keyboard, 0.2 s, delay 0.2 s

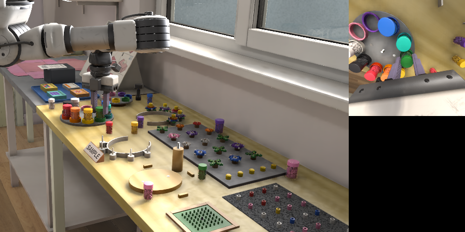R -227 441 1397, -1 100 -1, 95 0 -31, 29. Base. Camera 488, 2 31 95, 100 -5 0

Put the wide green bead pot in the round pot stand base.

> z15
